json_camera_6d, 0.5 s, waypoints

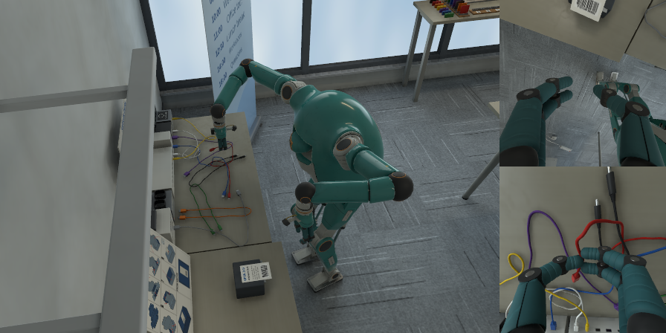R -142 -98 2307, 5 71 70, 21 68 -70, 0, tips 0 -8 130, 12 6 132, -12 4 131. L 191 250 1654, 2 70 72, -40 -65 64, 30, tips 0 24 145, 12 -23 146, -12 -23 146. Base. Camera 2312, -5 -73 -69
{"right": {"position": [-0.142, -0.098, 2.307], "rotation": [0.976, -0.182, 0.119, 0.212, 0.683, -0.699], "gripper": 0.000, "thumb": [0.000, -0.008, 0.130], "index": [0.012, 0.006, 0.132], "middle": [-0.012, 0.004, 0.131]}, "left": {"position": [0.191, 0.250, 1.654], "rotation": [-0.915, 0.303, -0.265, -0.402, -0.652, 0.643], "gripper": 0.030, "thumb": [0.000, 0.024, 0.145], "index": [0.012, -0.023, 0.146], "middle": [-0.012, -0.023, 0.146]}, "base": [0.000, 0.000, 0.000]}

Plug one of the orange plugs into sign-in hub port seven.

{"right": {"position": [-0.119, -0.117, 2.273], "rotation": [0.896, 0.284, -0.342, -0.442, 0.653, -0.615], "gripper": 0.000, "thumb": [0.000, -0.004, 0.128], "index": [0.012, 0.002, 0.130], "middle": [-0.012, 0.001, 0.129]}, "left": {"position": [0.191, 0.250, 1.654], "rotation": [-0.915, 0.303, -0.265, -0.402, -0.652, 0.643], "gripper": 0.030, "thumb": [0.000, 0.024, 0.145], "index": [0.012, -0.023, 0.146], "middle": [-0.012, -0.024, 0.146]}, "base": [0.000, 0.000, 0.000]}
